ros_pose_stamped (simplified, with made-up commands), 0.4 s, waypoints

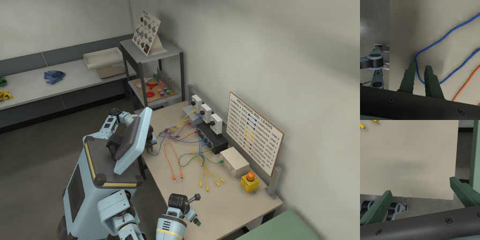R 385 -371 148, 33 9 -94, 26 -97 0, 110. L 391 281 26, 1 7 -100, 100 -9 0, 18. Base. Camera 91 -966 1310, 32 71 -63, 90 -44 -4
right_pose: {position: {x: 0.3848, y: -0.3715, z: 0.1485}, orientation: {x: -0.977, y: -0.127, z: -0.173, w: 0.023}}
right_gripper: {position: 0.1100}
left_pose: {position: {x: 0.3908, y: 0.2808, z: 0.0258}, orientation: {x: -0.736, y: -0.676, z: -0.027, w: 0.022}}
left_gripper: {position: 0.0185}
base: {forward: 0.0000, left: 0.0000, turn_left: 0.000}

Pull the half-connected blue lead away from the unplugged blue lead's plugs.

right_pose: {position: {x: 0.3850, y: -0.3718, z: 0.1482}, orientation: {x: -0.977, y: -0.127, z: -0.173, w: 0.023}}
left_pose: {position: {x: 0.4283, y: 0.2640, z: 0.0955}, orientation: {x: -0.737, y: -0.675, z: -0.026, w: 0.022}}
base: {forward: 0.0001, left: 0.0000, turn_left: 0.000}
